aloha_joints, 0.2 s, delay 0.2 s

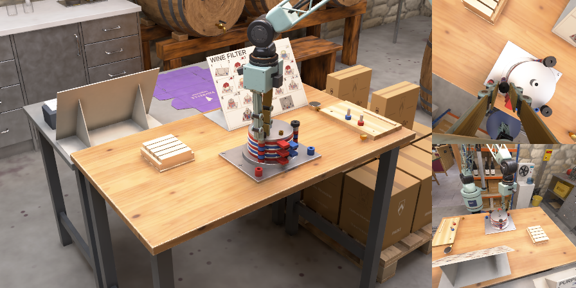R joints -31 32 97 0 51 -171, 701 396 127, 0 0 -100, 37 -93 0, 31. Torso joints 40. Camera -432 1355 899, 72 -49 -48, -57 -82 -2
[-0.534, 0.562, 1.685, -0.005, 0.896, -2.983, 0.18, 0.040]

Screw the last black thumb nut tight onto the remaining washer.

[-0.534, 0.562, 1.684, -0.004, 0.896, -2.861, 0.11, 0.040]
